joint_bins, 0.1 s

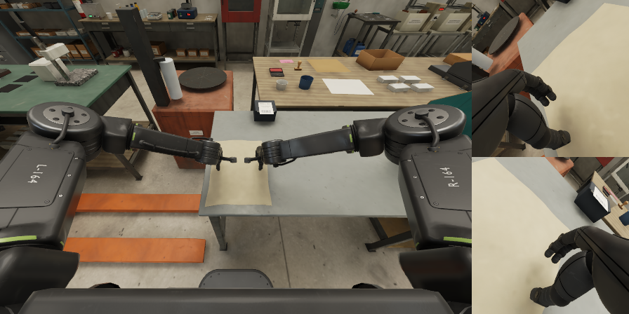R joints 94 30 -123 104 -139 56 -82, 545 -101 44, 0 0 -100, 100 1 0, 45, tips 13 10 104, 20 68 105, 5 68 105, -8 34 56, -18 33 50. L joints 94 26 -122 102 43 -59 101, 543 73 45, 0 0 -100, -100 -2 0, 45, tips 12 -10 105, 20 -68 105, 6 -68 105, -8 -34 56, -18 -33 50. Torso joints 761. Base. Head 0 50. Camera 132 0 576, 64 0 -77, 0 -100 0

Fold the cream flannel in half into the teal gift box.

126 127 128 126 126 127 129 143 128 128 128 128 128 128 128 128 128 128 128 128 128 128 128 125 127 128 126 126 129 129 143 128 128 128 128 128 128 128 128 128 128 128 128 128 128 128 128 128 128 128 128 128
